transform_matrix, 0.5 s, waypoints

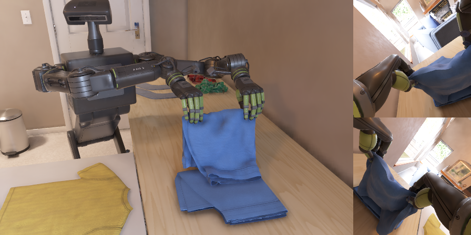R 571 183 1005, 40 2 -91, 91 4 40, 2, tips 16 32 124, 22 50 126, 2 49 126, -13 48 122, -28 49 109. L 632 339 1003, 37 -11 -92, -88 26 -39, 3, tips 15 -31 124, 21 -48 125, 4 -49 127, -13 -48 122, -28 -49 109. Base. Camera 1350 -303 1423, -81 42 -41, 47 88 -2
right matrix: -0.041 0.914 0.404 0.571 0.999 0.036 0.021 0.183 0.004 0.405 -0.914 1.005; gripper: 0.002; thumb: 0.016 0.032 0.124; index: 0.022 0.050 0.126; middle: 0.002 0.049 0.126; ring: -0.013 0.048 0.122; little: -0.028 0.049 0.109
left matrix: -0.287 -0.882 0.373 0.632 -0.958 0.265 -0.112 0.339 0.000 -0.390 -0.921 1.003; gripper: 0.003; thumb: 0.015 -0.031 0.124; index: 0.021 -0.048 0.125; middle: 0.004 -0.049 0.127; ring: -0.013 -0.048 0.122; little: -0.028 -0.049 0.109
base: 0.000 0.000 0.000

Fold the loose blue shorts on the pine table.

right matrix: -0.002 0.898 0.440 0.604 1.000 -0.003 0.010 0.171 0.010 0.440 -0.898 1.058; gripper: 0.000; thumb: 0.020 0.071 0.106; index: 0.019 0.028 0.115; middle: 0.005 0.037 0.120; ring: -0.013 0.047 0.121; little: -0.027 0.050 0.109
left matrix: -0.283 -0.867 0.410 0.667 -0.959 0.253 -0.125 0.329 0.005 -0.429 -0.903 1.056; gripper: 0.001; thumb: 0.020 -0.069 0.107; index: 0.018 -0.028 0.115; middle: 0.005 -0.036 0.119; ring: -0.013 -0.047 0.122
